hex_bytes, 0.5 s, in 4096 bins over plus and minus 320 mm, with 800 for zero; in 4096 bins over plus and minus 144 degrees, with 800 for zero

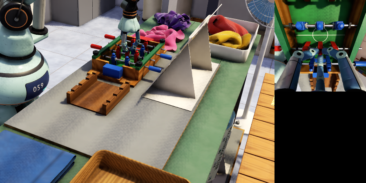R -4 626 1404, 0 100 0, 59 0 -81, 10, tips 0 -13 146, 12 7 146, -11 7 146. Base. Camera 726, 3 52 85, 100 -6 0

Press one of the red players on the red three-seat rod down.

800800800800800800E0A8007CA80D8348238147CC821813800800800
